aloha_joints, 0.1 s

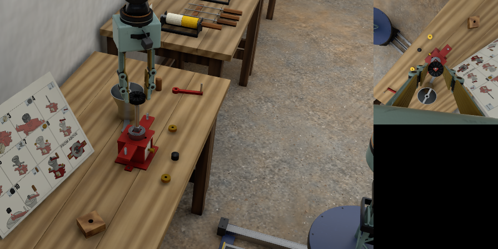R joints -21 51 77 0 52 75, 897 341 254, 0 0 -100, 81 59 0, 53. Torso joints 222. Camera 446 1470 1078, 20 -77 -61, -95 -29 6
[-0.374, 0.887, 1.344, 0.002, 0.910, 1.310, 0.30, 0.222]

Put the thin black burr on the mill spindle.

[-0.374, 0.889, 1.345, 0.002, 0.908, 1.310, 0.25, 0.222]
